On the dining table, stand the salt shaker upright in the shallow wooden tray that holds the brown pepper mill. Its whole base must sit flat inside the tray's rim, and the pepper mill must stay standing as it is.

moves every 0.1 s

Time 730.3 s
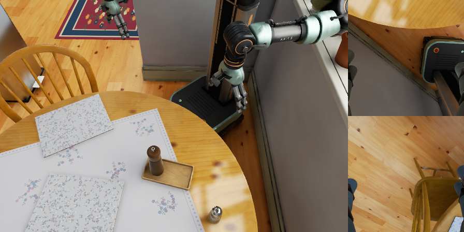C555 R429674499500600500562500421126t500425646i512574647m488574647e488641546 L542663386500600500438500579126t500575645i512426647m488426647e618603409

R500499501 L500499501t500499500i500501500m500501500
L500499497499499501500t500491500i500509500m500509500
L500499491497497502500t500488500i500512500m500512500
L499498478495495503500t500489500i500511500m500511500
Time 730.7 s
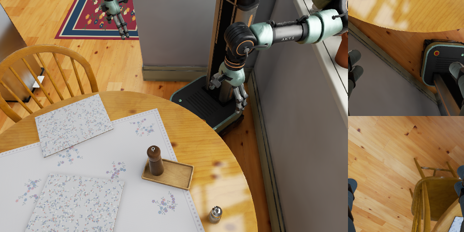C555 R429674499500600500562500421126t500425646i512574647m488574647e488641546 L542663383498600498436501577112t500565646i512436647m488436647e619602408

L497497464494493504500t500492500i500511500m500511500
L495496454493491505500t500493500i500504500m500504500
L495495449492491506500t500494500i500504500m500504500
L495494449492491506500t500502500i500503500m500503500
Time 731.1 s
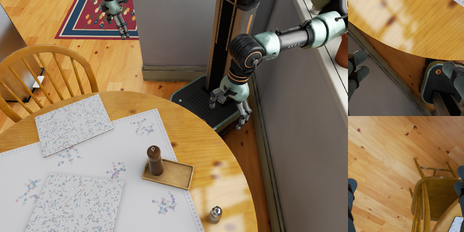C555 R429674499500600500562500421126t500425646i512574647m488574647e488641546 L540662362492599487427503568097t500557646i512443647m488443647e616600405

L495493450492491506500t500490502i500513501m500513501
L495494450492491506500t500499500i500502500m500502500
L495494450492491506500t500489500i500507500m500507500
L495493450492492505500t500503498i500495499m500495499
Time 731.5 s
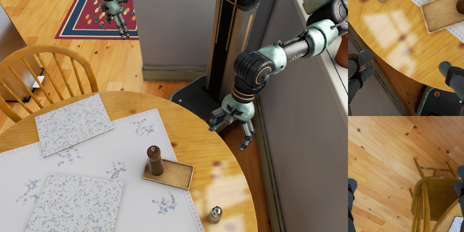C555 R429674499500600500562500421126t500425646i512574647m488574647e488641546 L538659340486596476418503558084t500551647i512450647m488450647e610604404

L495492449491491505500
L495493449491491506500t500505499
L494493450492491506500
L495494454492491505500
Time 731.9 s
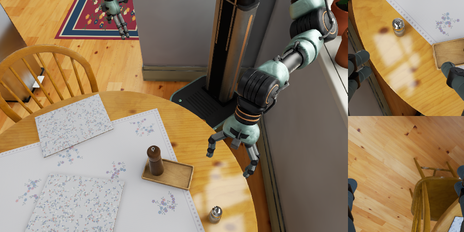C555 R429674499500600500562500421126t500425646i512574647m488574647e488641546 L535657318482592464412501547094t500556645i512445647m488445647e598609401

L495495461492491505500
L497496471492492505500
L498497481494494504500
L500498492
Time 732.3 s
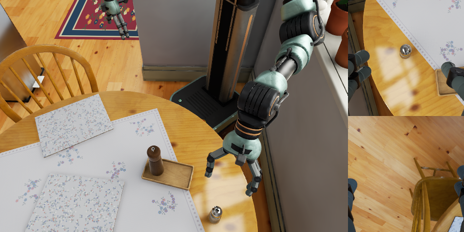C555 R429674499500600500562500421126t500425646i512574647m488574647e488641546 L534656306481587455407500538094t500556645i512445647m488445647e590610399

L500498498498499500500
hold
hold
hold
hold
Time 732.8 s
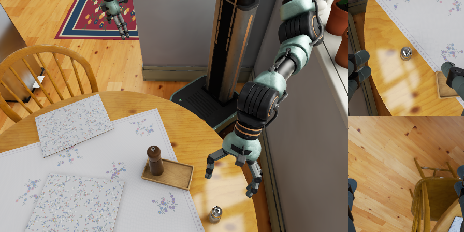C555 R429674499500600500562500421126t500425646i512574647m488574647e488641546 L534656306482587453407500537094t500556645i512445647m488445647e590610399

L501498502
L501497503
hold
hold
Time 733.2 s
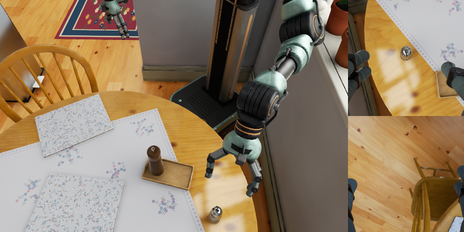C555 R429674499500600500562500421126t500425646i512574647m488574647e488641546 L534656306482587453407500537094t500556645i512445647m488445647e590610399

hold
R500502501 L500500502
R500508502e500508500 L500506502e499508500
R501515502e499517500 L501515502e499517500
R501522502e500523500 L501522501e498523500
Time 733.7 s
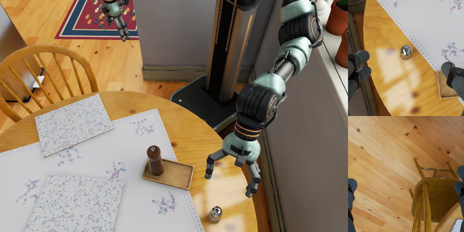C555 R429678499500600500562500421126t500425646i512574647m488574647e488644546 L534659307482587453407500537094t500556645i512445647m488445647e590613399

R500526500e501522500 L500525501e497524500
R500527501e501522500 L500525501e497524501
R500522501e500521500 L500521501e498522500
R500520502e499521500 L500519502e499521500
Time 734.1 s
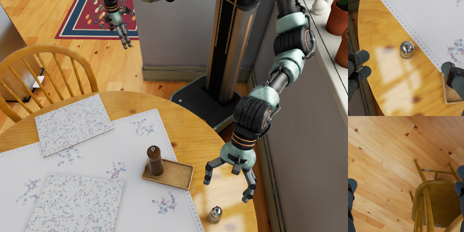C555 R429688499500600500562500421126t500425646i512574647m488574647e488654546 L534670306482587453407500537094t500556645i512445647m488445647e590623400

R500519501e499521499 L500518502e499521500
R500518501e499521499 L500517502e499521499
R500514501e498521498 L500513501e500519498
R500507501e498514499 L501506501e500512498
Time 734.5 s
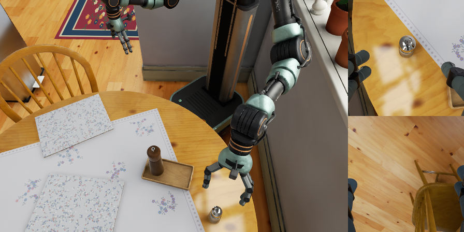C555 R429696499500600500562500421126t500425646i512574647m488574647e488663546 L534678307482587453407500537094t500556645i512445647m488445647e590632400

L501500501
hold
hold
hold
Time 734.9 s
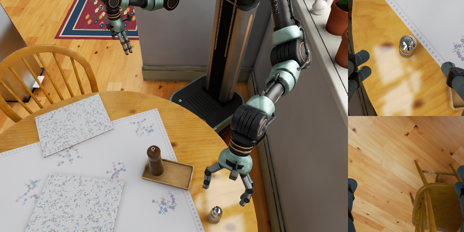C555 R429696499500600500562500421126t500425646i512574647m488574647e488664546 L535678306482587453407500537094t500556645i512445647m488445647e590632399

L498505498t500493500i500504500m500504500
L496512494t500485500i500512500m500512500
L495520489i500512500m500512500
L494526487t500492500i500512500m500512500
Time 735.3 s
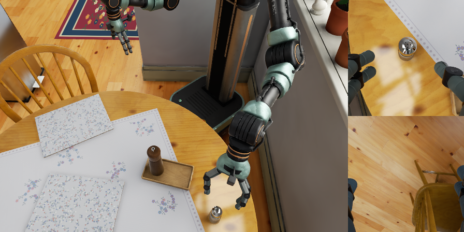C555 R429696499500600500562500421126t500425646i512574647m488574647e488664546 L533683304482587454407500537073t500544646i512454647m488454647e585634399

L494528486i500512500m500512500
L494526487t500498500i500512500m500512500
L495521489t500496500i500512500m500512500
L496516492t500489500i500512500m500512500
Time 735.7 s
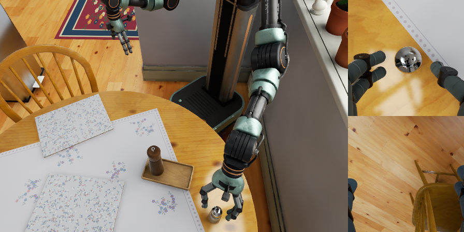C555 R429696499500600500562500421126t500425646i512574647m488574647e488664546 L531695298482587454407500537056t500541646i512467647m488467647e573633397

L498510496t500488500i500512500m500512500
L499505498t500488500i500512500m500512500
L500501500t500488500i500505500m500505500
L500499501t500488500i500505500m500500499
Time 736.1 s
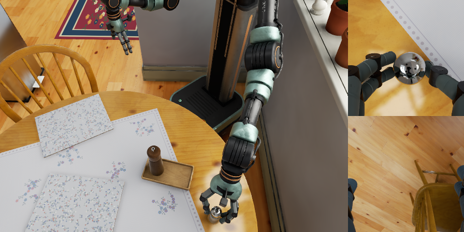C555 R429696499500600500562500421126t500425646i512574647m488574647e488664546 L530698296482587453407500537031t500528646i512480647m488479647e568631396

Lt500496499i500502499m500504499
Lt500490496i500510497m500513496
Lt500488494i500513495m500516495
Li500511496m500514496
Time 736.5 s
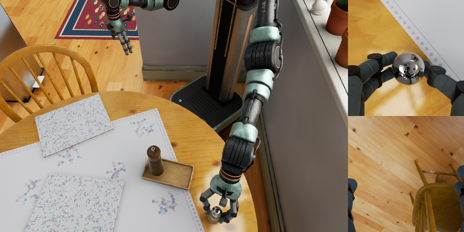C555 R429696499500600500562500421126t500425646i512574647m488574647e488664546 L530698296482587453407500537028t500526645i512482646m488480646e568631396

Lt500485495i500511497m500514496
Lt500484495
hold
L500493502500503500500
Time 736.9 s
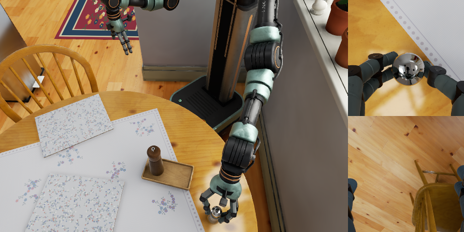C555 R429696499500600500562500421126t500425646i512574647m488574647e488664546 L530698296482587454407500537028t500526645i512482646m488480646e568631396

L500486503500507500500
L496475507500511501500
L490469515500513501500
L482468526500515500500t500482494i500512495m500516495
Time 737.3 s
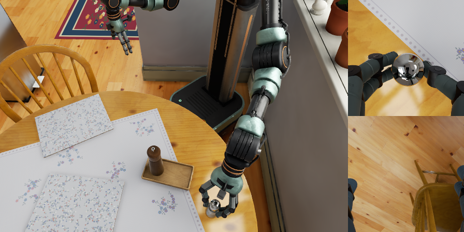C555 R429696499500600500562500421126t500425646i512574647m488574647e488664546 L527689300474587457414500552028t500526645i512482646m488480647e575632397

L475474536500516500500t500480493i500514495m500517494
L470482541500516500500t500478492i500515494m500519493
L469491542500515500500
L468499543500515500500
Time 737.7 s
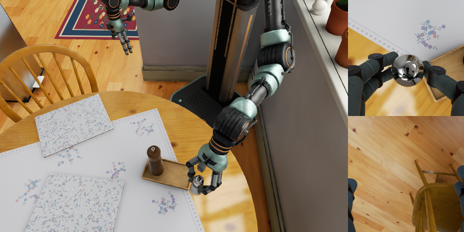C555 R429696499500600500562500421126t500425646i512574647m488574647e488664546 L514683316466587464428501570027t500525645i512483646m488480647e581637401

L469505543500515500500
L473510537501516501500
L479513529501515501500
L487512518500512500500
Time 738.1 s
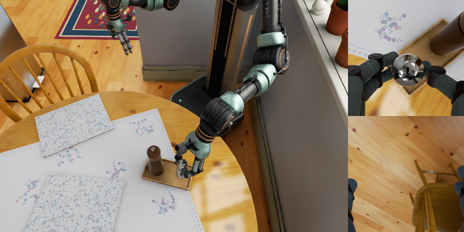C555 R429696499500600500562500421126t500425646i512574647m488574647e488664546 L503688330458587472445500583027t500525645i512483646m488480647e580642406

L494509511500508500500
L498504505
hold
L500498501
hold
L500499501
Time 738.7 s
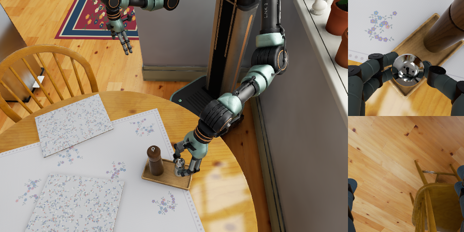C555 R429696499500600500562500421126t500425646i512574647m488574647e488664546 L502690332457587475449500586027t500525645i512483646m488480647e579643407

L500504501
L500510501
L501512501
L501511501
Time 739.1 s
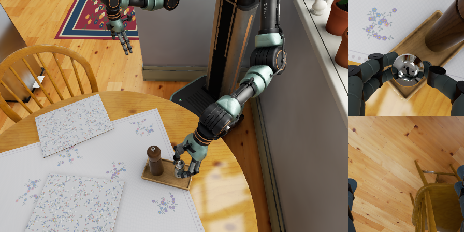C555 R429696499500600500562500421126t500425646i512574647m488574647e488664546 L502694331457587475449500586027t500525645i512483646m488480647e578644408

L501508502
L500505502
L500501501
hold
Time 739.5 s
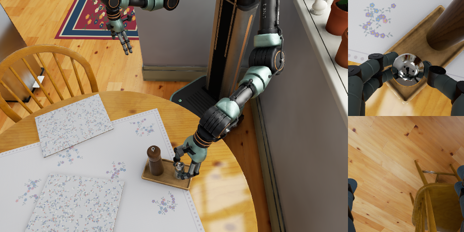C555 R429696499500600500562500421126t500425646i512574647m488574647e488664546 L502697332457587475449500586027t500525645i512483646m488480647e577645409

hold
hold
L501500501t500489497i500508498m500510497
Lt500499500i500501500m500501500
Lt500501500i500499500m500499500
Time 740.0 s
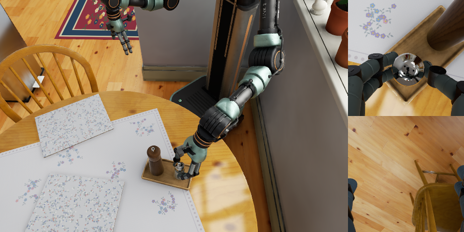C555 R429696499500600500562500421126t500425646i512574647m488574647e488664546 L502697331457587474449500586029t500526645i512482647m488480647e577645409

Lt500502500i500497500m500497500
L501496501t500503500i500496500m500496500
L501489501t500508500i500487500m500489500
L501479502t500516500i500480500m500482500
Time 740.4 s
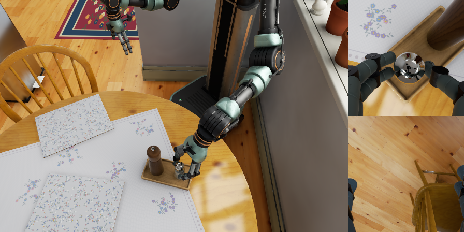C555 R429697499500600500562500421126t500425646i512574647m488574647e488664546 L502695331457587475449500586038t500531646i512477647m488475647e578645408

L502472503t500519500i500477500m500479500
L506467503t500512500
L510464503
L514464504
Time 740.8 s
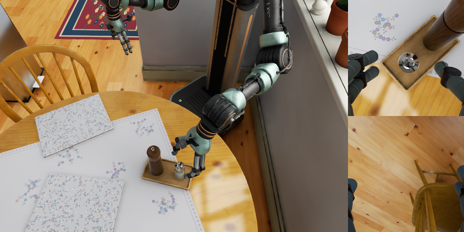C555 R429696499500600500562500421126t500425646i512574647m488574647e488664546 L505683332457587474449500586075t500547646i512455647m488455647e584641406

L518466505
L522467504
L522472503
L518479502
